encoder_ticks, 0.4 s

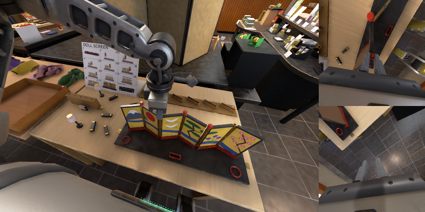R joints 131 78 -121 100 -81 98 -45, 390 -430 262, 0 0 -100, 91 -42 0, 24. L joints 122 28 -118 121 -70 67 0, 339 83 207, 0 0 -100, -99 -14 0, 13. Torso joints 393. Base. Head 16 48. Camera 116 22 505, 64 18 -74, 28 -96 0
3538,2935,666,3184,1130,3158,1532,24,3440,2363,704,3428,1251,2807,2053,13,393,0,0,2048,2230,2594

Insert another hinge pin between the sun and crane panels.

3538,2935,666,3184,1130,3158,1533,25,3440,2358,705,3425,1254,2811,2054,27,393,0,0,2048,2229,2593
